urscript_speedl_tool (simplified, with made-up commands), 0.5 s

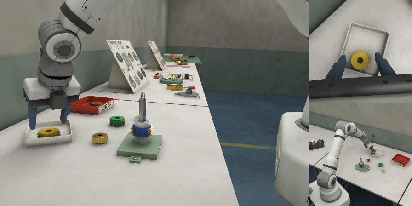R -259 201 556, -32 88 35, 74 0 67, 65. Camera 254, 1 25 97, 100 -4 0

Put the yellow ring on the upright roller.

speedl(in_tool([-0.018, -0.005, 0.031, 0.00, 0.00, 0.00]), a=5)
rq_move(105)
